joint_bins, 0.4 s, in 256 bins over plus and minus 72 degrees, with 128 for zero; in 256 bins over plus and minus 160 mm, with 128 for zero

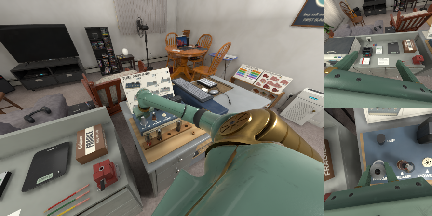R joints 37 44 -27 99 75 -109 75, 537 -363 110, 33 -9 -94, -25 -97 0, 36. L joints 14 83 57 120 -119 115 -42, 373 426 560, 82 -18 -55, -40 -86 -32, 110. Torso joints 319. Base. Head -50 40. Camera 128 -65 605, 49 -59 -64, -77 -64 0

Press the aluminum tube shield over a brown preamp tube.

128 128 128 129 128 128 128 129 128 128 128 128 128 128 128 255 128 128 128 128 128 128
